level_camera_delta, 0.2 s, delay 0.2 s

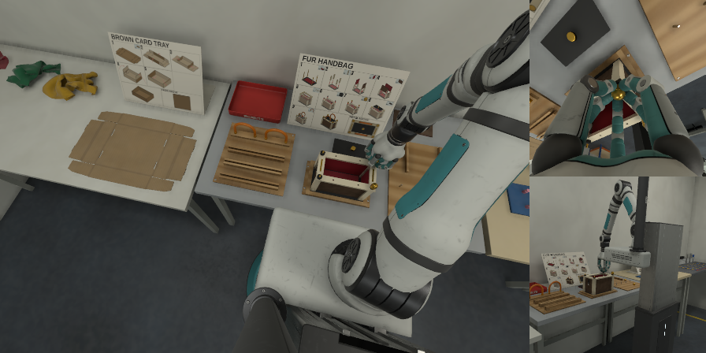R 404 786 399, 0 100 0, -24 0 -97, 16, tips 0 -16 146, 17 -6 146, 10 13 146, -9 12 146, -14 -4 146. Base. Camera 938, 0 92 39, 100 0 0

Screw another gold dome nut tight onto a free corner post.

R500500500500500500509t500495499i504498499m503504500r497504500l495498499 B500500500
